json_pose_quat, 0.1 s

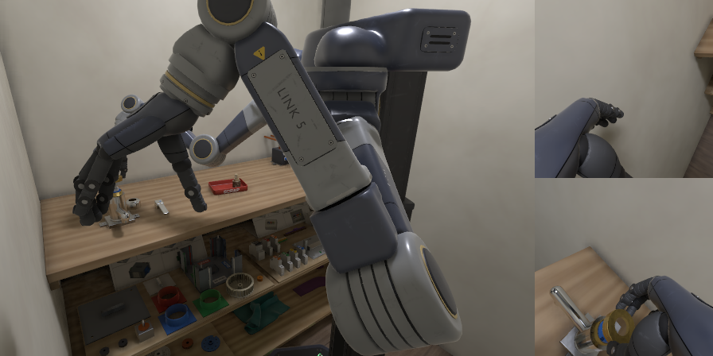R 636 -275 159, -1 0 -100, 72 69 -1, 39, tips 15 18 124, 24 72 125, 6 73 125, -10 42 57, -21 41 51. L 362 337 326, 0 0 -100, -100 0 0, 96, tips 15 12 123, 21 -106 124, 4 -106 125, -13 -107 122, -28 -104 102. Base. Camera 263 684 480, -12 -94 -33, -99 12 1
{"right": {"position": [0.636, -0.275, 0.159], "rotation": [0.006, -0.393, -0.920, 0.002], "gripper": 0.039, "thumb": [0.015, 0.018, 0.124], "index": [0.024, 0.072, 0.125], "middle": [0.006, 0.073, 0.125], "ring": [-0.010, 0.042, 0.057], "little": [-0.021, 0.041, 0.051]}, "left": {"position": [0.362, 0.337, 0.326], "rotation": [0.001, 0.707, -0.707, 0.000], "gripper": 0.096, "thumb": [0.015, 0.012, 0.123], "index": [0.021, -0.106, 0.124], "middle": [0.004, -0.106, 0.125], "ring": [-0.013, -0.107, 0.122], "little": [-0.028, -0.104, 0.102]}, "base": [0.000, 0.000, 0.000]}

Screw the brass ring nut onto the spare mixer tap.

{"right": {"position": [0.640, -0.276, 0.134], "rotation": [-0.001, -0.388, -0.922, -0.001], "gripper": 0.025, "thumb": [0.017, 0.049, 0.115], "index": [0.022, 0.056, 0.121], "middle": [0.005, 0.058, 0.121], "ring": [-0.010, 0.042, 0.056]}}
